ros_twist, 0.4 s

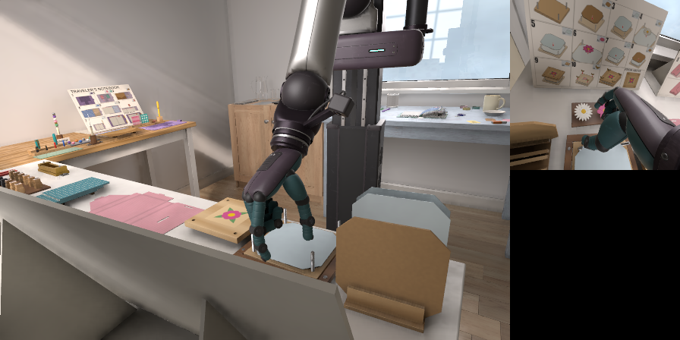R 601 37 84, 12 29 -95, 86 -52 -5, 41, tips 15 8 124, 15 85 126, 7 44 74, -10 40 66, -21 39 60. Base. Camera 974 199 331, -83 -46 -31, -46 88 -6

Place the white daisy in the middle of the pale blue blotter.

twist: {linear: {x: 0.080, y: 0.005, z: -0.032}, angular: {x: -0.56, y: 0.09, z: 0.87}}
gripper: {position: 0.041}
thumb: {thumb_x: 0.000, thumb_y: 0.000, thumb_z: 0.000}
index: {index_x: 0.000, index_y: 0.000, index_z: 0.000}
middle: {middle_x: 0.000, middle_y: 0.000, middle_z: 0.000}
ring: {ring_x: 0.000, ring_y: 0.000, ring_z: 0.000}
little: {little_x: 0.000, little_y: 0.000, little_z: 0.000}
cmd_vel: {linear: {x: 0.000, y: 0.000}, angular: {z: 0.000}}
